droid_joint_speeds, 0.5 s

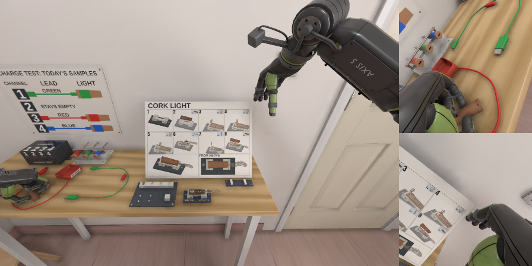R joints 111 38 -70 83 -104 98 -138, 550 -202 1109, 0 0 -100, 100 0 0, 96, tips 15 -12 123, 21 106 124, 4 106 125, -13 107 122, -28 104 102. L joints 89 75 -101 53 134 -65 -72, 477 572 797, 2 -2 -100, -79 61 -3, 6, tips 18 -31 106, 18 -61 108, 7 -44 69, -10 -41 61, -22 -40 55. Torso joints 283. Base. Camera 112 0 1275, 86 -2 -52, -2 -100 0

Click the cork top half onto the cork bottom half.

[0.00, 0.00, 0.00, 0.00, 0.00, 0.00, 0.00, 0.00, 0.000, 0.000, 0.000, 0.000, 0.000, 0.000, 0.000, 0.000, 0.000, 0.000, 0.000, 0.000, 0.000, 0.000, 0.000, 0.03, 0.01, 0.01, 0.01, -0.03, -0.03, 0.03, 0.96, 0.000, 0.000, 0.000, 0.000, 0.000, 0.000, 0.000, 0.000, 0.000, 0.000, 0.000, 0.000, 0.000, 0.000, 0.000, 0.000, 0.000, 0.000, 0.000]
